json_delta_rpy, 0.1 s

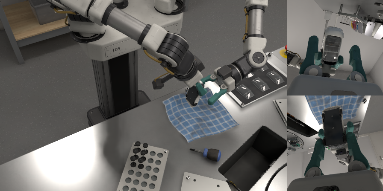R 502 -14 178, 0 50 -86, -100 0 0, 43. L 502 24 126, 0 -97 -26, 100 0 0, 64. Camera 944 -434 788, -58 33 -74, 49 87 0

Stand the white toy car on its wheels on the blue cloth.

{"right": {"grip": 0.51}}
